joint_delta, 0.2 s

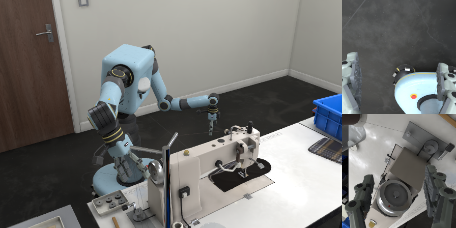R joints 79 76 38 47 -106 -125, 377 -835 973, 43 -1 -90, -86 29 -41, 75. L joints 26 0 90 0 -106 0, 501 241 549, 0 0 -100, 0 -100 0, 104. Torso joints 244. Camera 685 -1602 1616, -22 86 -46, 97 24 -1

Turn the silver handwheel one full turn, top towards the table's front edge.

R499499499511501504460
